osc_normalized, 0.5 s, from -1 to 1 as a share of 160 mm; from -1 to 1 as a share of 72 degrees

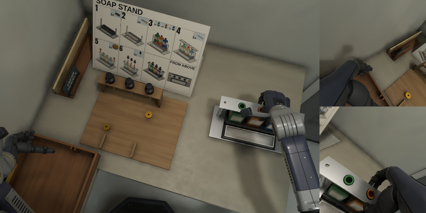R 541 -388 151, 3 -1 -100, 99 -13 3, 39, tips 15 19 124, 24 72 126, 7 73 126, -10 43 56, -22 42 51. L 340 303 197, 36 -56 -75, -44 -81 39, 96, tips 15 12 123, 21 -106 124, 4 -106 125, -13 -107 122, -28 -104 102. Base. Camera 173 -94 1072, 35 5 -94, 11 -99 -1

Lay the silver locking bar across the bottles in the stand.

[0.005, -0.001, -0.048, 0.000, 0.000, 0.000, 0.51, 0.000, 0.000, 0.000, 0.000, 0.000, 0.000, 0.000, 0.000, 0.000, 0.000, 0.000, 0.000, 0.000, 0.000, 0.000, 0.000, 0.000, 0.000, 0.000, 0.000, 0.000, -1.00, 0.000, 0.000, 0.000, 0.000, 0.000, 0.000, 0.000, 0.000, 0.000, 0.000, 0.000, 0.000, 0.000, 0.000, 0.000, 0.000, 0.000, 0.000]
